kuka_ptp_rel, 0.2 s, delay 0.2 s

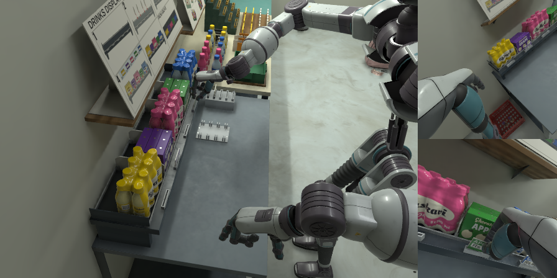R joints 85 51 -97 107 13 -57 100, 768 -201 188, 33 11 -94, 93 -19 30, 0, tips 22 49 153, 25 67 155, 9 56 79. L joints 115 106 -102 110 91 -54 -7, 487 648 357, 0 1 -100, -99 17 0, 85, tips 21 14 152, 22 -130 152, 9 -54 93. Torso joints 535. Base. Camera 562 1095 1089, 8 -74 -67, -99 -15 5

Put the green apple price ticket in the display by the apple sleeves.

R: PTP_REL {A1 -0.02, A2 -0.84, A3 -0.14, A4 -0.37, A5 -0.06, A6 -1.40, A7 -0.41}
L: PTP_REL {A1 0.02, A2 0.06, A3 0.02, A4 0.03, A5 0.02, A6 -0.01, A7 -0.03}
L: GRIP(85.4)
